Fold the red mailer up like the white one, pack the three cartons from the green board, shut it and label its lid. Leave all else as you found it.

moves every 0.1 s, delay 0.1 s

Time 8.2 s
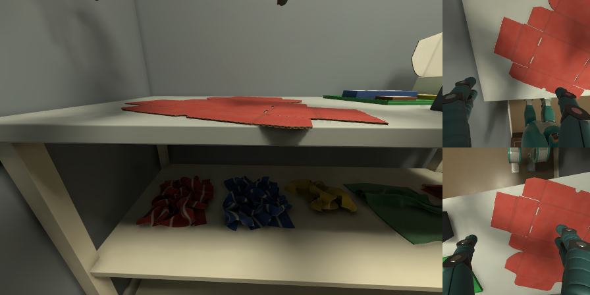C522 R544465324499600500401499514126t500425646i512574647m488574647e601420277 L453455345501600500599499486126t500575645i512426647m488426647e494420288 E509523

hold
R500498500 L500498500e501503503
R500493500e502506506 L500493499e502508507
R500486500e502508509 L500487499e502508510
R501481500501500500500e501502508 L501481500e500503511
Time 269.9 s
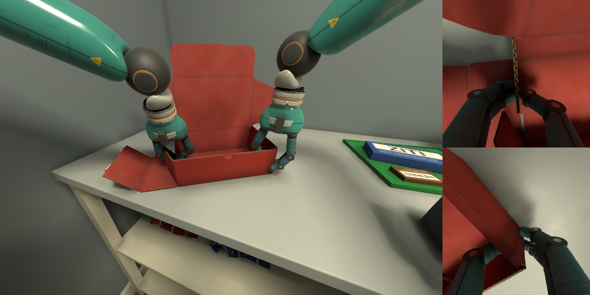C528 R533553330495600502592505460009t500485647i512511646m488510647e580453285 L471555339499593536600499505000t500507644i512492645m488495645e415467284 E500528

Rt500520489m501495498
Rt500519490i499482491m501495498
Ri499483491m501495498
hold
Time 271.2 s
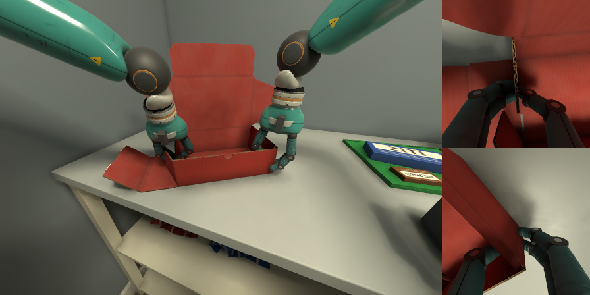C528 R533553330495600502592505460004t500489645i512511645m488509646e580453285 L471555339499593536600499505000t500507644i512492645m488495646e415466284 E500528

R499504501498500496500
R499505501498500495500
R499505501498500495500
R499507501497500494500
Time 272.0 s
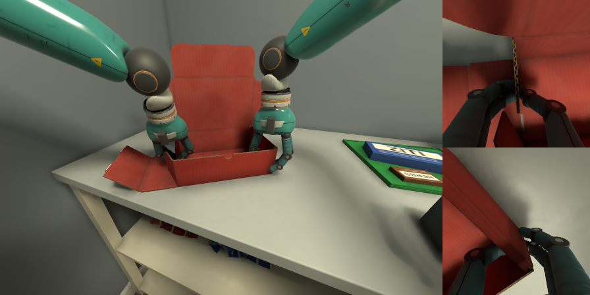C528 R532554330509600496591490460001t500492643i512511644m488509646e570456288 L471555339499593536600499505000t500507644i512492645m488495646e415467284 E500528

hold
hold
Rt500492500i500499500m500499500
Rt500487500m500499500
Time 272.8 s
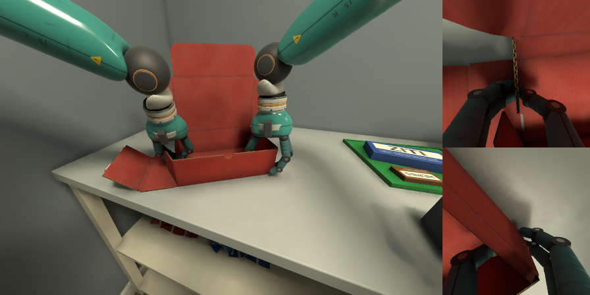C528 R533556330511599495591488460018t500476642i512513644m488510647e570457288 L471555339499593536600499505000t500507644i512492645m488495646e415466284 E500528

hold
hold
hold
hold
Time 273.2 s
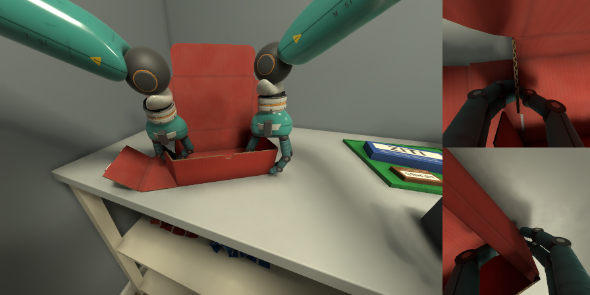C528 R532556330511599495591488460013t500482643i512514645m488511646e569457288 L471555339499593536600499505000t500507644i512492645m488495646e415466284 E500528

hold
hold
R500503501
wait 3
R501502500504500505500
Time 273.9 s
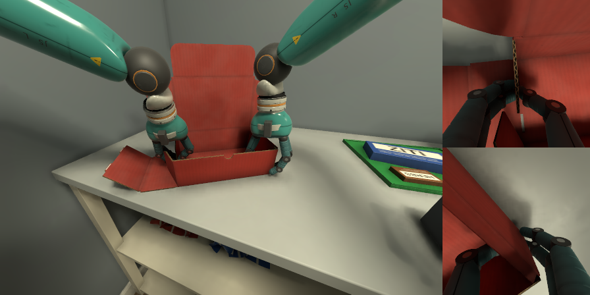C528 R532556330511599495591488460012t500483643i512514645m488511646e569457288 L471555339499593536600499505000t500507644i512492645m488495646e415466284 E500528

R502501500507499511500
R503500500508499514500e531489493
R502500500509500515500
R502499500509500515500
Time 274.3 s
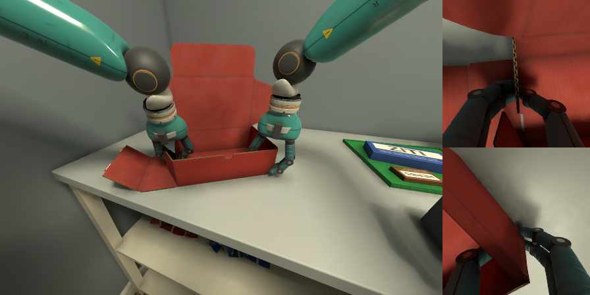C528 R533556330495600506592507461012t500483643i512513644m488510646e578454286 L471555339499593536600499505000t500507644i512492645m488495645e415466284 E500528

R502499500508500514500
R501500500505500508500
hold
hold
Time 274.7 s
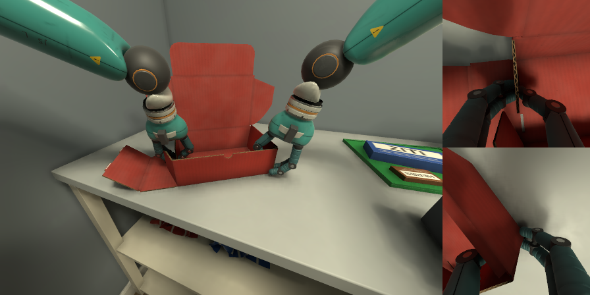C528 R533555330480597515589525463012t500483643i512513644m488511646e589452283 L471555339499593536600499505000t500507644i512492645m488495646e415466284 E500528

hold
hold
R499500501
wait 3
Rt500515499i500480490
R499501501500500501500t500517498i500479489
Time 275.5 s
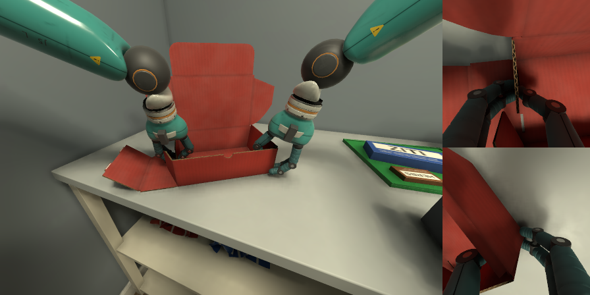C528 R533555330480597515589524462012t500483643i512513645m488511646e589452283 L471555339499593536600499505000t500507644i512492645m488495646e415466284 E500528

hold
Rt500510497i499481490m501499499
Rt500507498i499482491m501499500
Ri498482491m502500500
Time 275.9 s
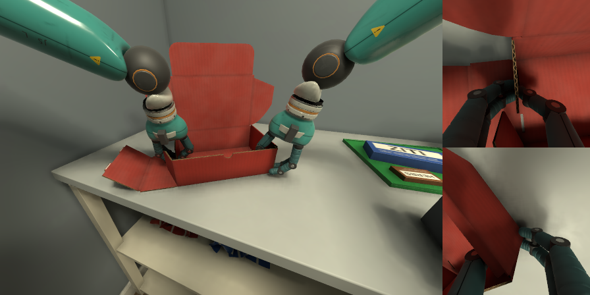C528 R533555330480597515589525462003t500491645i512512644m488510646e589452283 L471555339499593536600499505000t500507644i512492645m488495646e415466284 E500528

Ri498483491m502501500
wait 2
L499511498t500484492i500513495m500513494
L499510498t500499500i500501500m500501500
L499509498t500501500i500499500m500499500
L499507498t500502500i500498500m500497500
R498501501 L499506498t500503499i500497500m500496500
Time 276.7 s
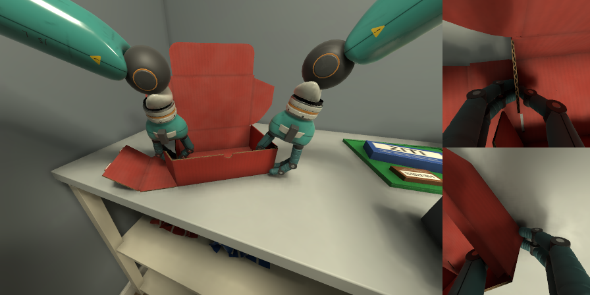C528 R533555330480597515589525462003t500491645i512512644m488511646e589452283 L471555339499593536600499504000t500510645i512491645m488494645e415466284 E500528

L499503498t500508500i500491500m500488501
L499493498t500512500i500488501m500484502
L499481499t500509501i500491501m500483502
L500472500i500496501m500492501
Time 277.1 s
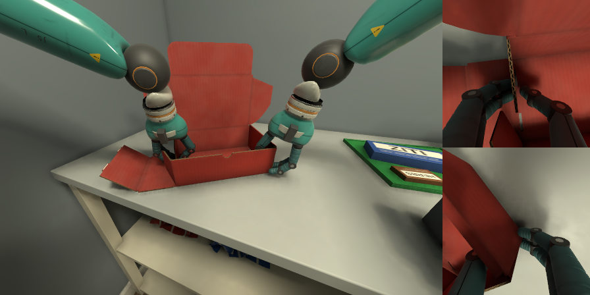C528 R533555330479597515589525462003t500491645i512510643m488511646e589452282 L471552338499594535600499504019t500518645i512482646m488483646e414463283 E500528

R501502499 L501471500m500499500
R501503499 L500470501
L500472500m500502500
L500483500
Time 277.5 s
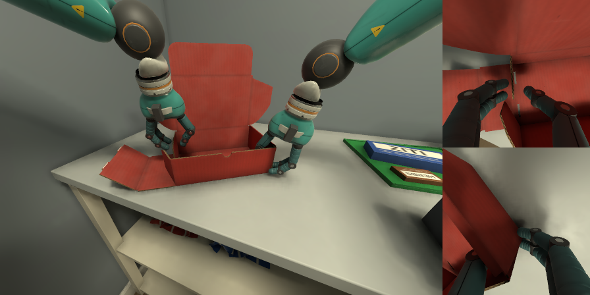C528 R533555330479597515589525462003t500490645i512509643m488511646e589452282 L471539339499594535600499504025t500521645i512480646m488479646e412456281 E500528

L500495500m500501500
hold
hold
hold
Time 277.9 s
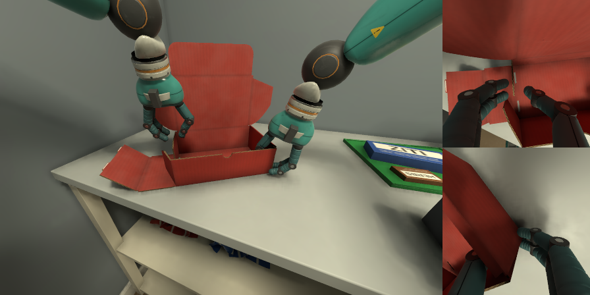C528 R533556330479597515589525462003t500490645i512509643m488511646e589452282 L471535339499594535600499504024t500521645i512480646m488480646e412455281 E500528

hold
R500501499 L500503500
hold
R500501499
hold
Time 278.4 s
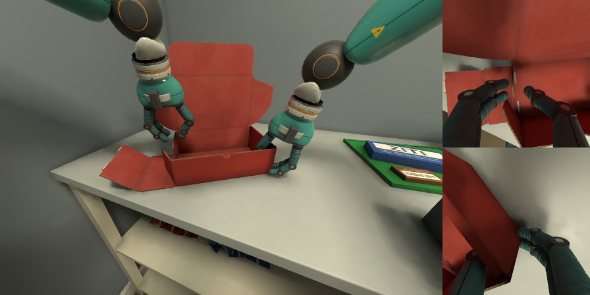C528 R533556329479597515589525463003t500490645i512509643m488511646e589452282 L471536339499594535600499504024t500521645i512480646m488480646e412456281 E500528

hold
L516495504500495494500t500496500i500504500m500504500e508498502
L533489508501490488500t500495500i500505500m500505500
L541487510501489485500
L542492509502490485500t500495500i500505500m500505500
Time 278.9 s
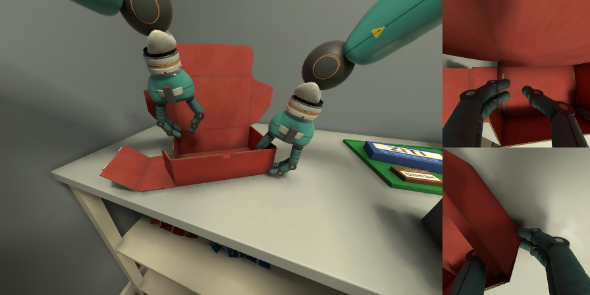C528 R533556329479597515589525462003t500490645i512509643m488511646e589452282 L483533341509593536598485515016t500517645i512484646m488484646e417456283 E500528

L543496510504493484500t500495500i500505500m500505500
L544500510505496483500t500495500i500505500m500505500
L544504510506498482500t500495500i500505500m500505500
L545504509507499482500t500495500i500505500m500505500
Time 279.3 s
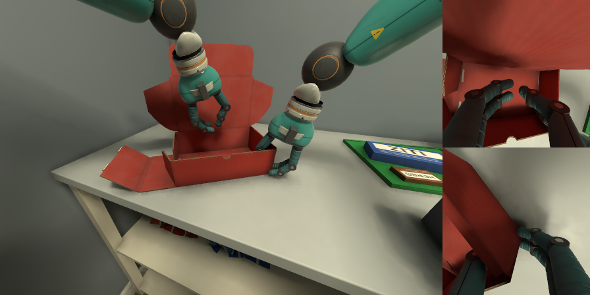C528 R533556329479597515589525462003t500490645i512509643m488511646e589452282 L500531345526587542591463521007t500512645i512488647m488488647e421460285 E500528

L544505509506499483500t500495500i500505500m500505500
L545504509506499483500t500495500i500505500m500505500e517522504
L545505510507498482500t500497499i500503499m500503499e519525503
L542505509507498483500t500487493i500510495m500510495
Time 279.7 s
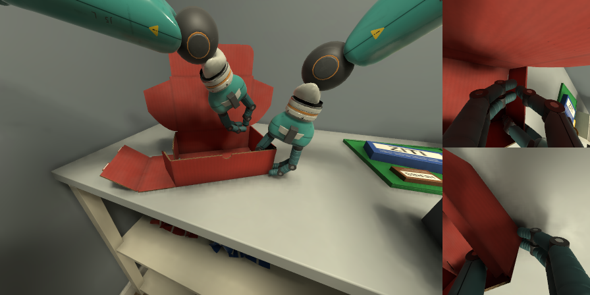C528 R533556329479597515589525462003t500490645i512509643m488511646e589452282 L522533350548571551575437518000t500506645i512494647m488494647e430472287 E500528

L525503505504499490500t500477486i500519490m500519490
L508501501t500471479i500524486m500524486
Lt500478485i500519490m500519490
Lt500484491i500513494m500513494
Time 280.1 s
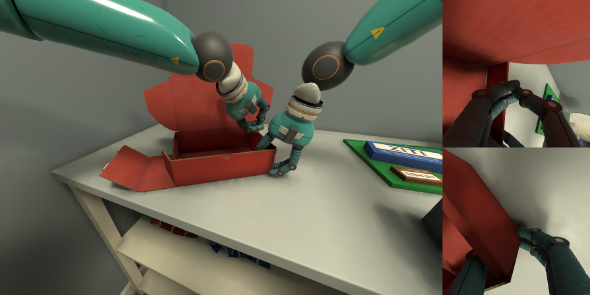C528 R533556329479597515589525462003t500490645i512509643m488511646e589452282 L529533352553565554569430516000t500499641i512500644m488500644e433477287 E500528

L500501500t500493496i500506497m500506497
Lt500499499i500501500m500501500
Lt500504501i500497501m500497501
L500500501t500504501i500497501m500497501
Lt500504501i500497501m500497501
hold
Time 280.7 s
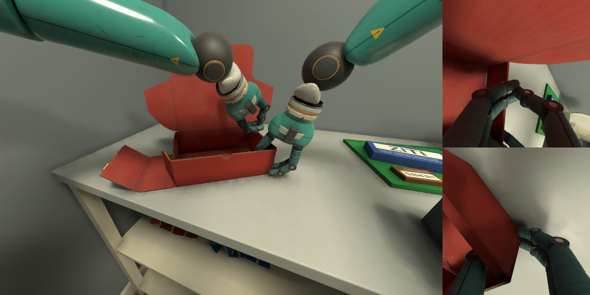C528 R533556329479597515589525462003t500490645i512509643m488511646e589452282 L529533352553565554569430516000t500502643i512497645m488497645e433477287 E500528

hold
L499504499i500497501m500497501
L497508499t500503501
L496510499
R500501500 L496510499
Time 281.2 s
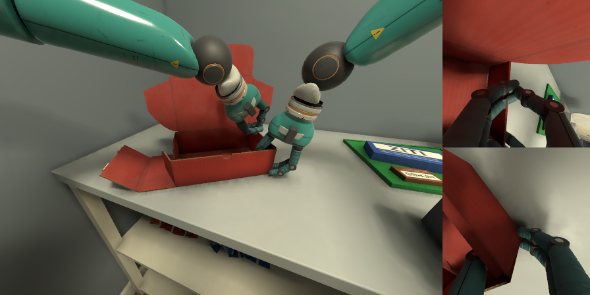C528 R533556329479597515589525462003t500490645i512509643m488511646e589452282 L528535352554565554569429516000t500504643i512496645m488498645e433479287 E500528

L496511499500500500500
R500502500 L496513499t500502500m500492503
L496515499
R500502500 L496516498i500501500
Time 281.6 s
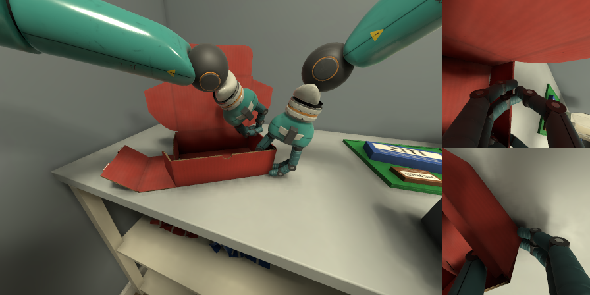C528 R533556330479597515589525462003t500490645i512509642m488511646e589453282 L528536352554564555568429515000t500507643i512494646m488503642e432480287 E500528

L497515498m500488505
Lt500499500m500486506
Lt500499500
Lt500500499i500498501
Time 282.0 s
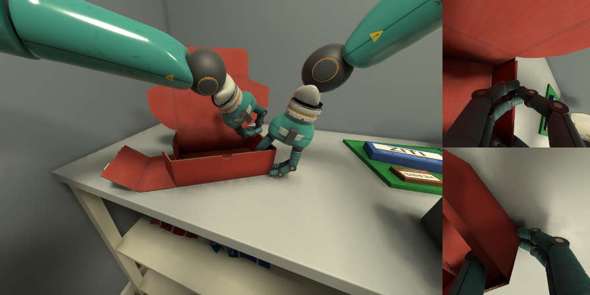C528 R533557330479597515589525462003t500490646i512508642m488511646e589453283 L527538352555563555568428515000t500509643i512498645m488506640e431482287 E500528

Lt500500499m500484507
L498514498t500501500i500498501
L498516498m500483507
L498517498
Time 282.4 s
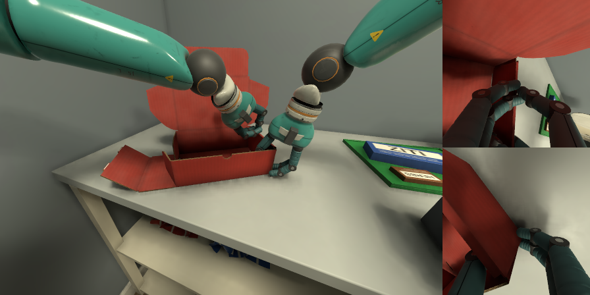C528 R533557330479597515589525462003t500490646i512508642m488511646e589453283 L527538352555563555568428515000t500511643i512499644m488508639e431482286 E500528

L498518498i500497502
L498519498i500497502
L498520498
L498520498
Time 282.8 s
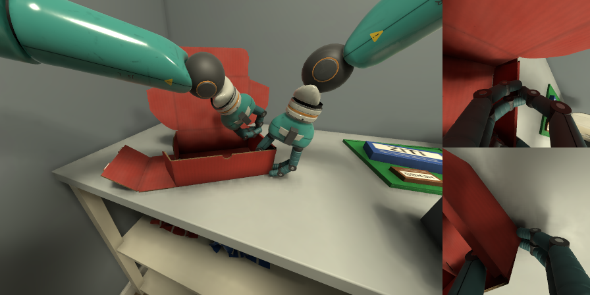C528 R533557330480597515589525462003t500489646i512508642m488511646e589453283 L527539352555563555567428515000t500512643i512502643m488510637e431483286 E500528

Lt500499500
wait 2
L499520498
L499521497
L499522497m500479510
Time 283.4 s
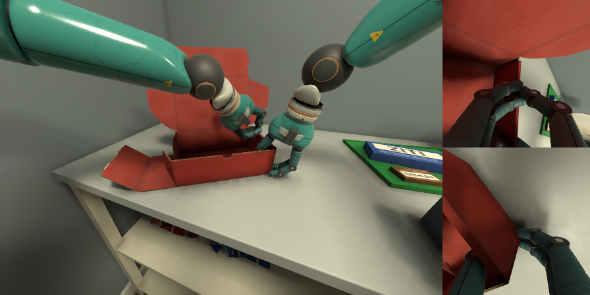C528 R533557330480597515589525462003t500489646i512508642m488511646e589453283 L526539352555563555567428515000t500513643i512503642m488511636e431483286 E500528

L499523497t500498500
Lt500485494i500501500m500487507
L499522497t500484495i500500501m500487508
Lt500488497i500496502m500485510
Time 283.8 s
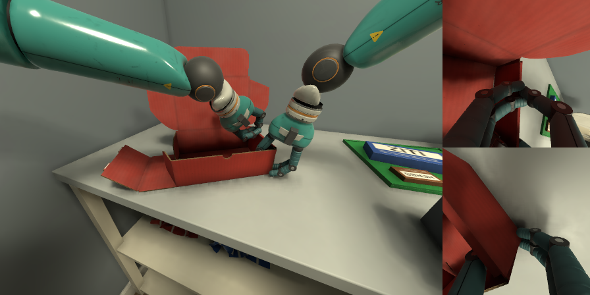C528 R533557330480597515589525462003t500489646i512508642m488511646e589453283 L526540352555562555567427515000t500512643i512505641m488512634e431484286 E500528

Lt500492499i500493504m500483511
Rt500492500i500499500 Lt500491499
Rt500484499i500499500 Lm500484511
Rt500485498i500500501 Lt500490498m500484510
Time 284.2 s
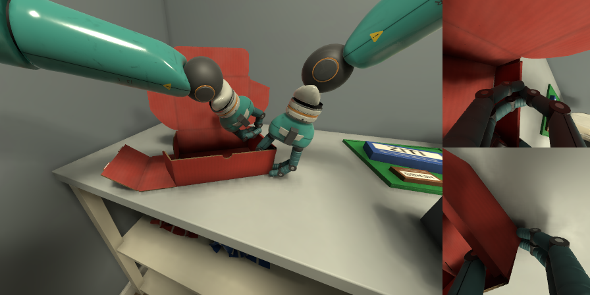C528 R533557330480597515589525462009t500484646i512508642m488511646e589453283 L526540352556562555567427514000t500513645i512504642m488512635e431484286 E500528

Rt500486499i500499500 Lm500485510
Rt500500501i500499500 Lt500489497
Rt500505501i500499499
Rt500508501 Lt500488497
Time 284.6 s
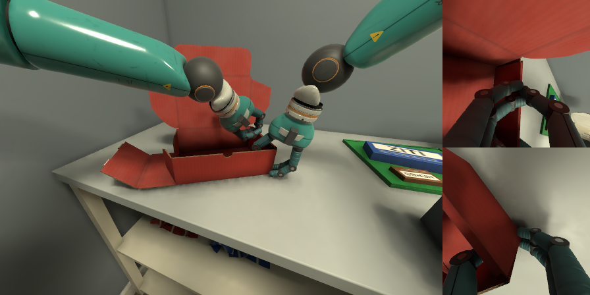C528 R533557330479597515589525462017t500475645i512509642m488511646e589453283 L526540352556562555567427514000t500513646i512503643m488512636e431484286 E500528

hold
Rt500503500
hold
hold
L500515499
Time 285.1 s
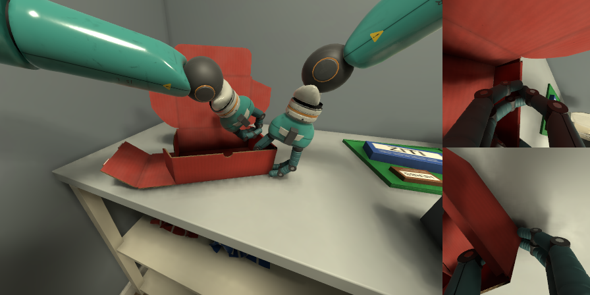C528 R533557330479597515589525462012t500481646i512509642m488511646e589453283 L526539352556562555567427514000t500513647i512502643m488512637e431484286 E500528

L501508500
L503501500
L503495500m500488508e506488502
Ri500499500 L499489499499500503500t500491497m500490506e503483502
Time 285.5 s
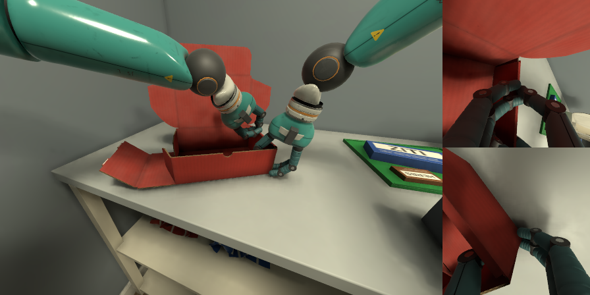C528 R533556329479597515589525462012t500481646i512509642m488511646e589452282 L527537351554564554569429516000t500508646i512499645m488506640e431480287 E500528

L495485498499500504500
L495490498t500492496i500502499m500494503
Lt500492496i500503499m500496503
Lt500491495
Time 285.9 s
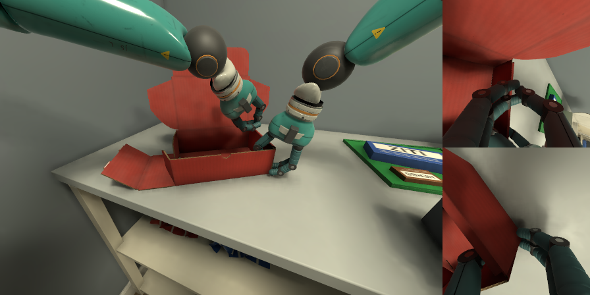C528 R533556330479597516589525463012t500481646i512509642m488511646e589452282 L525532351552566554571431516000t500506646i512498645m488504641e430476287 E500528

Lt500490495i500504498m500497503
Li500505498m500498503
R500500500500500500500 L500500500500500500500i500504498m500497503
L500499500t500498499i500499501m500492505
Rt500501500 L500498500
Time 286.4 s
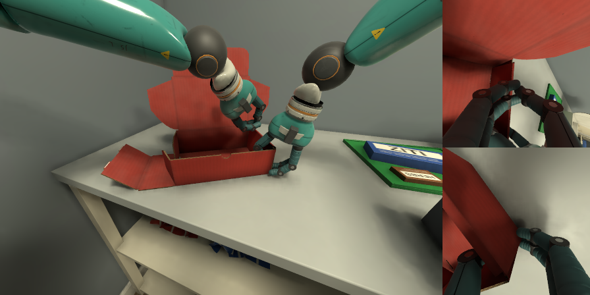C528 R533555330479597516589525463012t500481646i512509642m488511646e589452282 L526532351552566554571431516000t500506646i512498645m488505641e430475287 E500528

Rt500502500 L500500499500500501500m500491505
Rt500503500 Lt500498498m500491504
Rt500504500 L500503500500500500500
Rt500504499 Lm500491504
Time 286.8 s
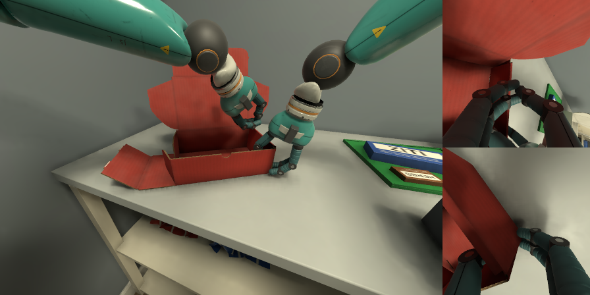C528 R533556330479597516589525463011t500481646i512509642m488511646e589452282 L526531351551566554572432515000t500507646i512497646m488504641e430475287 E500528

hold
Lt500498499
hold
Rt500498500 L500502499t500499499m500491504
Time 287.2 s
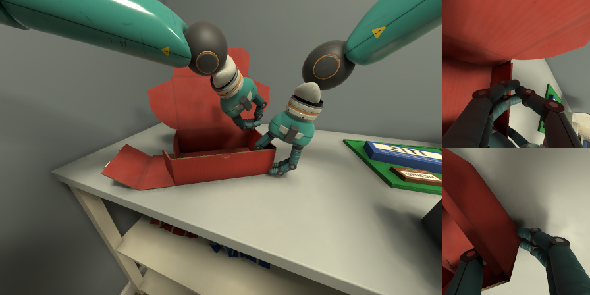C528 R533556330479597516589525463010t500483646i512509642m488511646e589452282 L526531351552566554571432515000t500507645i512497646m488503641e430475287 E500528

R500501499t500499500 L492500495498501501500
R501501499i500501500m500501500 L482497490496503501500m500491504
R501500499t500499500i500502500m500502500 L476496488495505502500m500491504
R501500498t500498500i500504500m500504500 L476497487494505502500t500499499
